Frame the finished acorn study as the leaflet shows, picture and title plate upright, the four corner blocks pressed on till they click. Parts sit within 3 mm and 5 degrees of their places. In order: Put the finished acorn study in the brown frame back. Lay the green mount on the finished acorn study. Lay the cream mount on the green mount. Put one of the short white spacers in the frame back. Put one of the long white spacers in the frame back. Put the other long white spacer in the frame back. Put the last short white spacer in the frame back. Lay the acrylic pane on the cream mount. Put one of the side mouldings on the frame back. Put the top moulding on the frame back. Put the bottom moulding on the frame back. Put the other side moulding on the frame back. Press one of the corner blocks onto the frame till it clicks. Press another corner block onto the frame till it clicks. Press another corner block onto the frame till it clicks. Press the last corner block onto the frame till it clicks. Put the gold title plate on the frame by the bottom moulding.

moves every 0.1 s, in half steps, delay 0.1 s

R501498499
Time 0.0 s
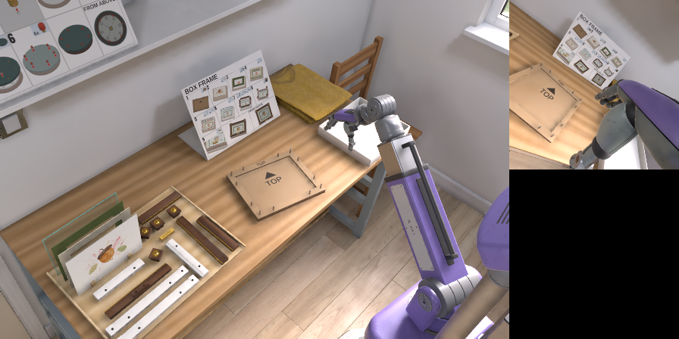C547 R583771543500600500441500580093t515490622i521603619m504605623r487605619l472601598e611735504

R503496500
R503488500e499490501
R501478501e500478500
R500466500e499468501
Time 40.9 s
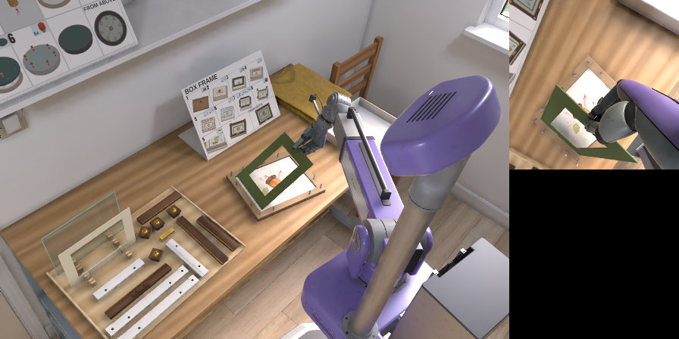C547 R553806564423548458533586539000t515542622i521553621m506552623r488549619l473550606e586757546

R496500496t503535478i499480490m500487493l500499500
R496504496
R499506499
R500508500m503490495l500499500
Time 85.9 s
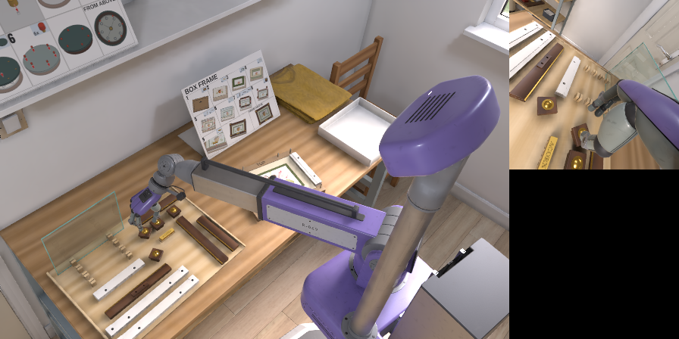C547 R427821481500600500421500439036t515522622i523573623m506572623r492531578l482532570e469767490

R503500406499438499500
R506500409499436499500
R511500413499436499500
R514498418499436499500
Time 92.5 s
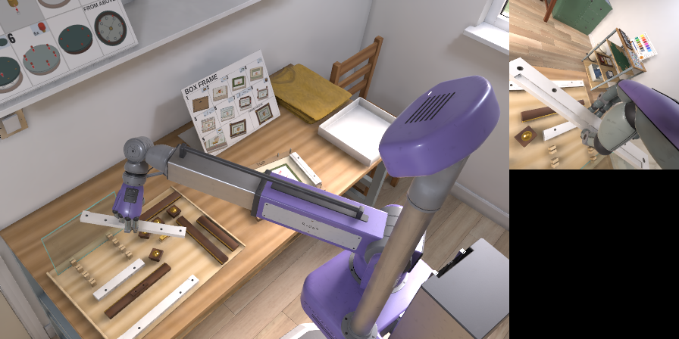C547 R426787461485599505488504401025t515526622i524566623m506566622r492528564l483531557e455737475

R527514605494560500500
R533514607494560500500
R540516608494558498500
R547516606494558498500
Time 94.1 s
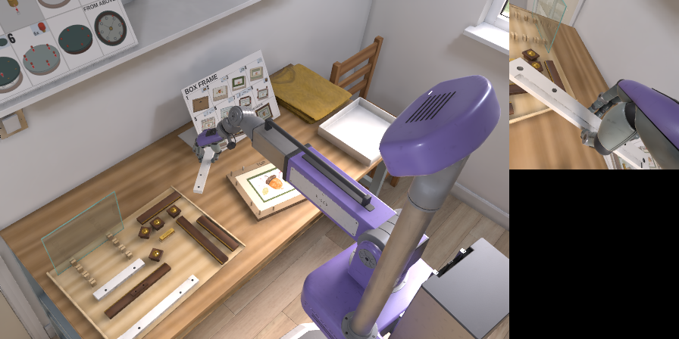C547 R475804545499600498402500520025t515526622i524566623m506566622r492528564l483531557e517752523

R608518586503558500500
R614518580501558499500
R617520573503558497500
R618518565503556497500
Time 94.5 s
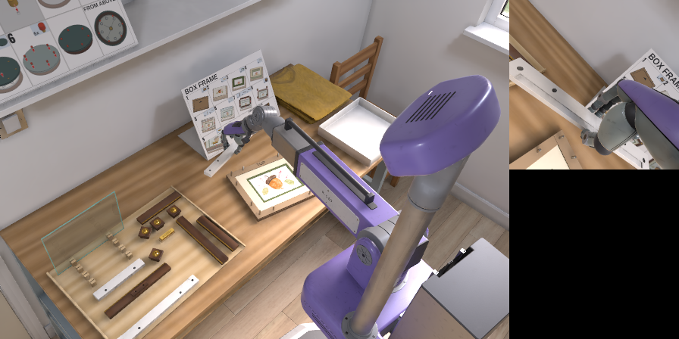C547 R499809564499600499421500561025t515526622i524566623m506566622r492528564l483531557e537757529

R617522556503554497500
R607528545501548499500
R583540531501536499500
R552550520503522497500
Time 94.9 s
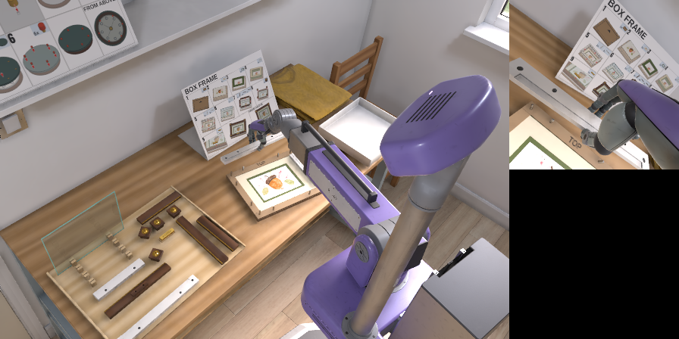C547 R518813573498600499444499583025t515526622i524566623m506566622r492528564l483531557e547760530

R525556509501510496500
R509558502
R503554500
R501544499
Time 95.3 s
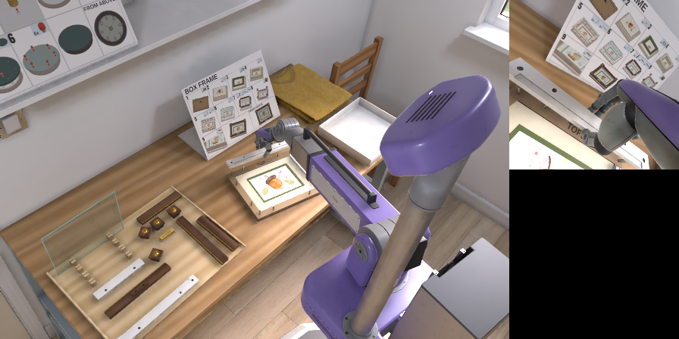C547 R523825576499600500450500586025t515526622i524566623m506566622r492528564l483531557e551769531

R500530497
R501514499
hold
R501498499
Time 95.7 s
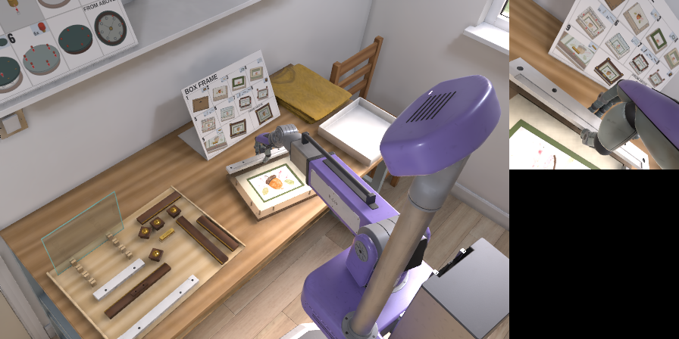C547 R523831575500600500449500586025t515526622i524566623m506566622r492528564l483531557e550775531

hold
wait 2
Ri499490498r499501498l500500503
hold
Rm499491497
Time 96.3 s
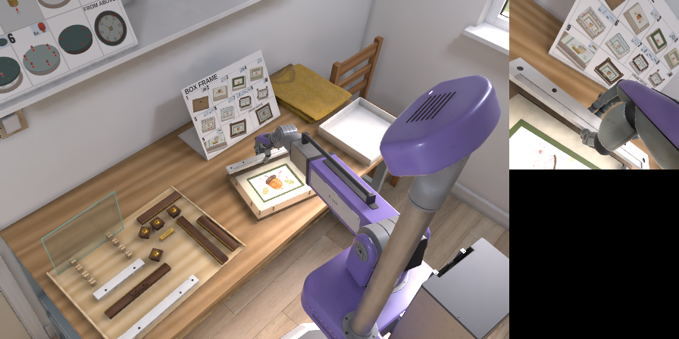C547 R523831575500600500449500586025t515526622i524566623m506566622r492528564l483531557e550775531

hold
hold
hold
hold
hold
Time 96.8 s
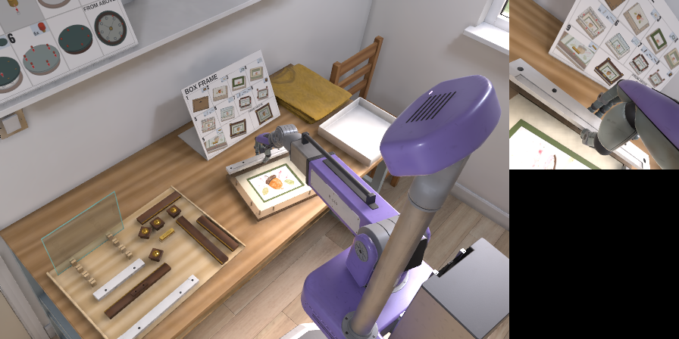C547 R523831575500600500449500586025t515526622i524566623m506566623r492529565l483531558e550775531

hold
R503498500
R503500503
R503502503
R501506501
R501508499
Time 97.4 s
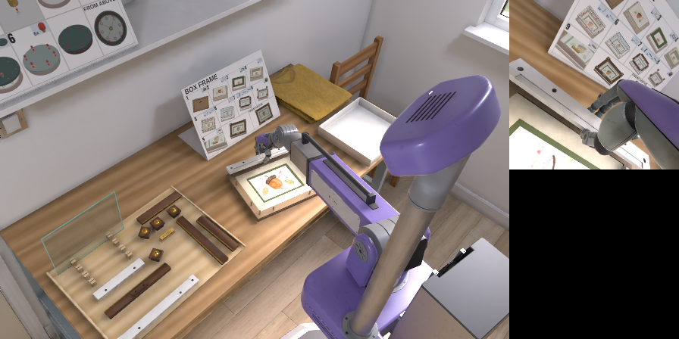C547 R523831576500600500449500586025t515526622i524566623m506566623r492529565l483531558e551775531

R501510499
R500510500
R500508500
R500508500
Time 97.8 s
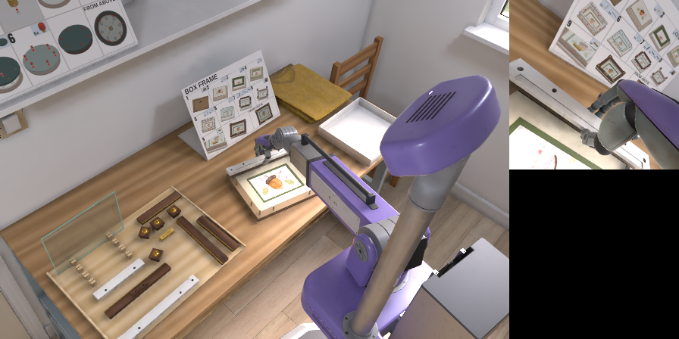C547 R523834576500600500449500586025t515526622i524566623m506566623r492529565l483531558e550777531

R500508500
R500508500
R501508499
R503508500
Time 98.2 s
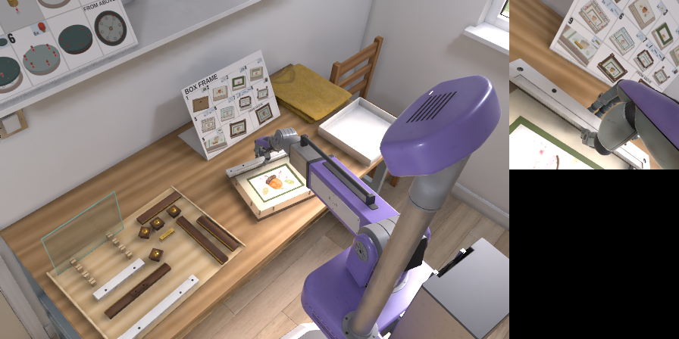C547 R523835576500600500449500586025t515526622i524565623m506566623r492529565l483531558e550779532

R501508501
R500508500
R500508500503500500500
R501506499
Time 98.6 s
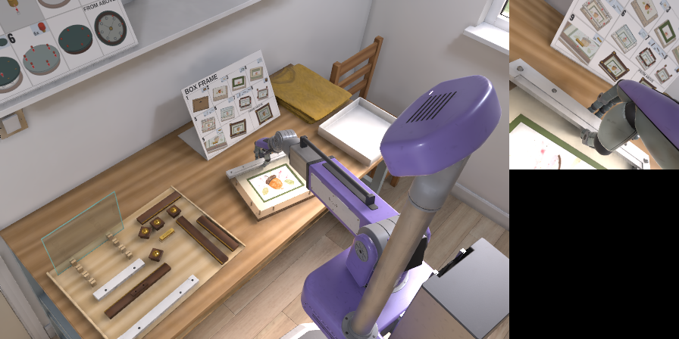C547 R523838576500600500449500586025t515526622i524565623m506566623r492529565l483531558e550780532

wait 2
R501500501t501515496i499493499m500494498r500500499l500499501
Rt500505499i500498500m500498500l500500501
Rt500499500i500501500m500501500r499500500l500501500
Rr499500500l500501500
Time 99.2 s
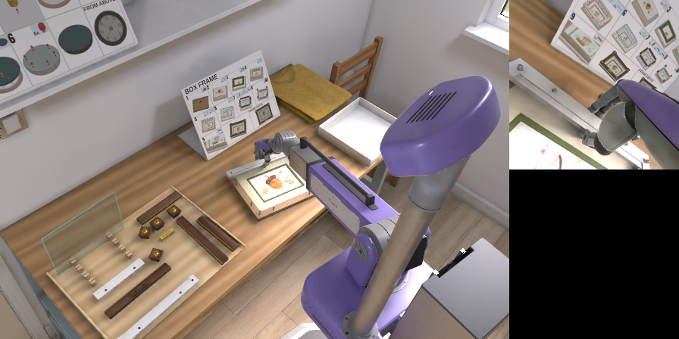C547 R523838576500600501449499586026t515525622i524566623m506566623r492529564l482531558e550781531

Ri500501500m500501500r499500500
R501500499t500499500i500501500m500501500r501500500l501500500
Rt500497500i500503500m500503500
Rt500495500i500506500m500506500r500500503l501500504
Rr499501505l501499506
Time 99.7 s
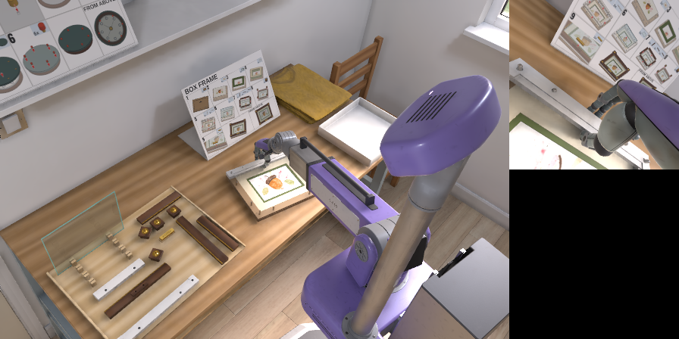C547 R523838576500600501449499586030t515523622i524568623m506568623r492529565l482531558e550781531

Rr499501506l500500506
Rt500497500l501499506
Rr500501503l500500505
Rr500501503l500500505
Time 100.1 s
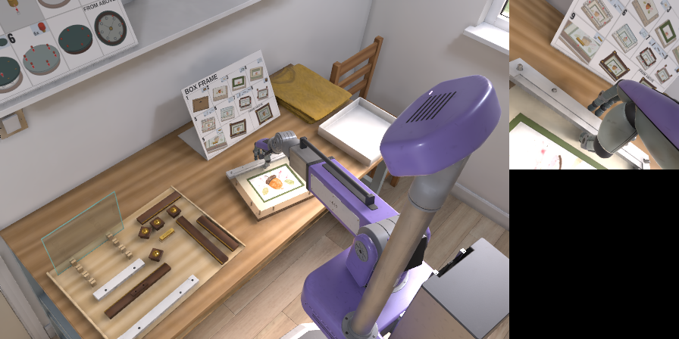C547 R523838576500600501449499586038t515520622i524573623m506573623r492530571l482531564e550781531

R501498499r500501503l500501503
R501494499r500501503l501501502
R500478500t500500501r500501503l501501502
R500456500t500502500
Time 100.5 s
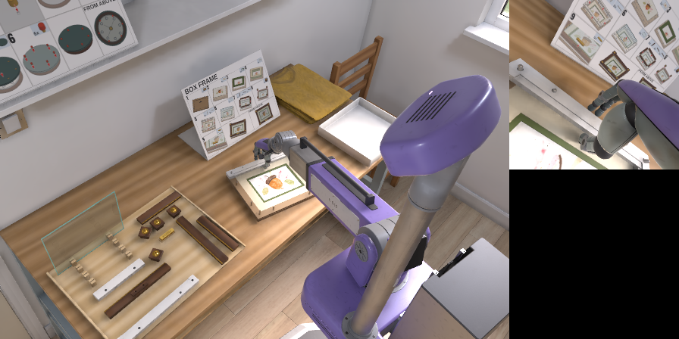C547 R523838576500600501449499586040t515518622i524573623m506573623r492531576l482531568e550781531

R493428496t500503500l500501502
R478414491499498501500
R439434478499496501500
R400464465500494500500
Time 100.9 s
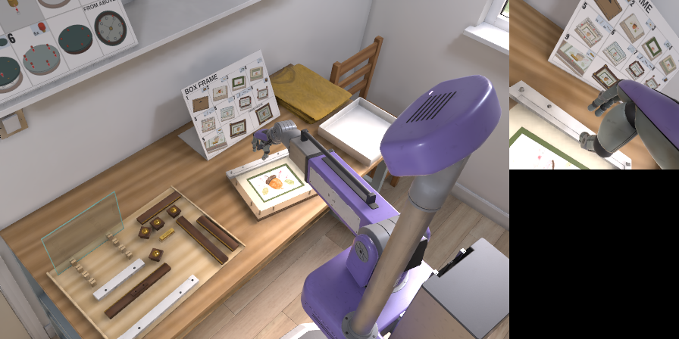C547 R517823574500600501448499586037t515521622i524573623m506573623r492532578l482532570e546768529

R380488452500494500500
R378494448500494500500
R379498440499492501500
R382498435499492501500
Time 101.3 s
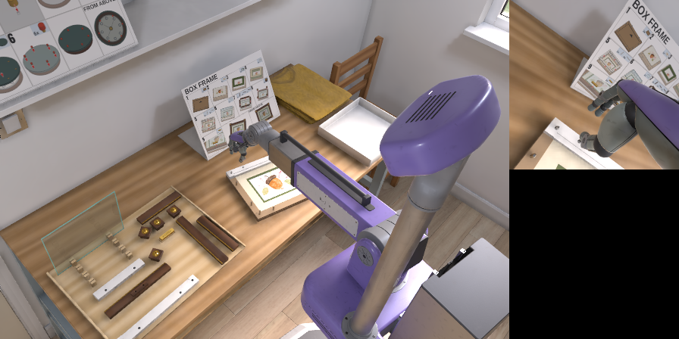C547 R496821565501600501445500584037t515521622i524573623m506573623r492532578l482532570e531767524

R387500429500494503500
R391500424501494501500
R395498420499492501500
R397498417499492501500
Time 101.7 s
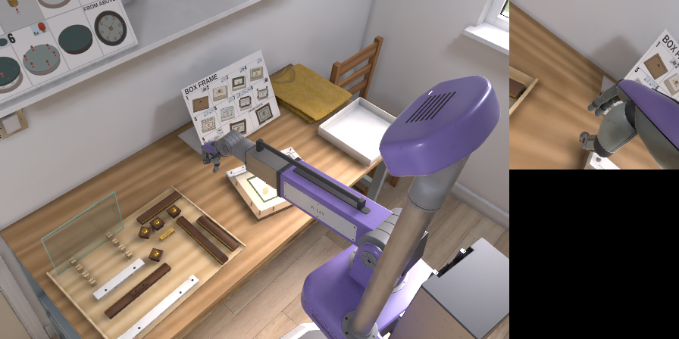C547 R472821550500600501441499581037t515521622i524573623m506573623r492532578l482532570e512767513

R401498412499494501500
R405498408499494501500
R408498402499492501500
R413498399
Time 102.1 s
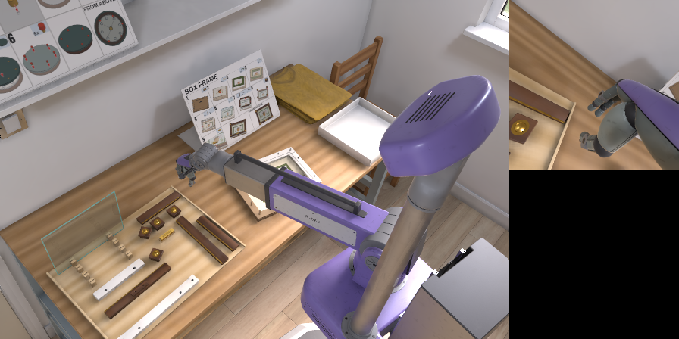C547 R452821531500600500438500578037t515521622i524573623m506573623r492532578l482532570e495767499

R418498397499494501500
R423496394499492501500
R427496389499492501500
R431498388499494501500
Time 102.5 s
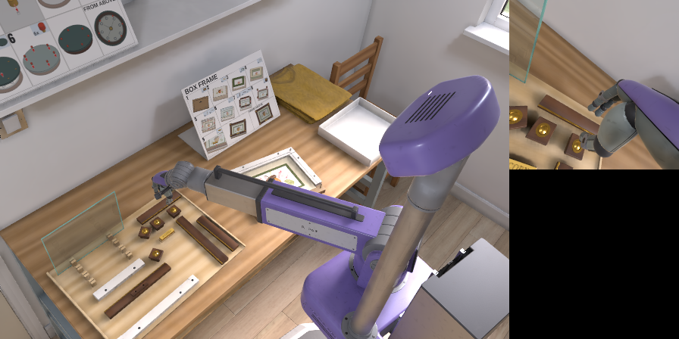C547 R435821510500600500434500575037t515521622i524573623m506573623r492532578l482532570e481767483

R435498386500494500500
R439498382500494500500
R445498379499494501500
R449498377499494501500
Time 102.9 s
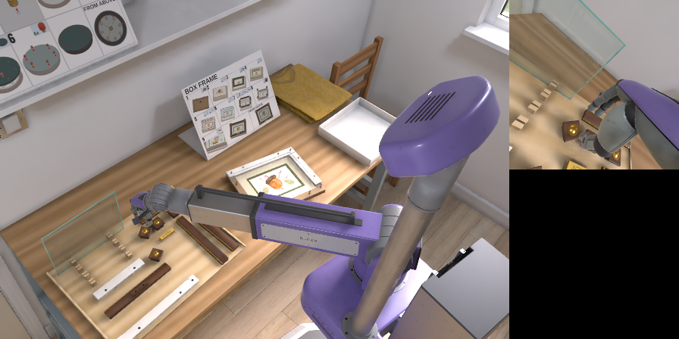C547 R422821486500600501431500572037t515521622i524573623m506573623r492532578l482532570e469767463

R456496375499492501500
R460498373499492501500
R467500377499494501500
R474508385499494501500
